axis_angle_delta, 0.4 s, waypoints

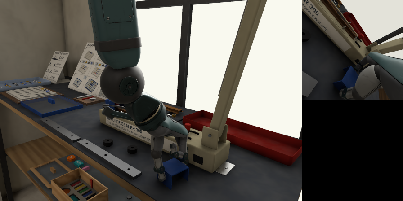R 66 -445 27, -19 -5 -98, 26 -96 0, 31, tips 17 14 125, 14 77 125, 6 45 63. Base. Camera -293 -224 310, 87 -39 -28, -40 -92 3

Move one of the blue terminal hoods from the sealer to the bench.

position: 0.0 0.0 0.0; rotation: 0.03 -0.81 0.59 0.1; gripper: 5.0; thumb: -0.1 -1.3 -0.1; index: 0.0 1.5 0.0; middle: 0.0 0.0 0.6
base: 0.0 0.0 0.0
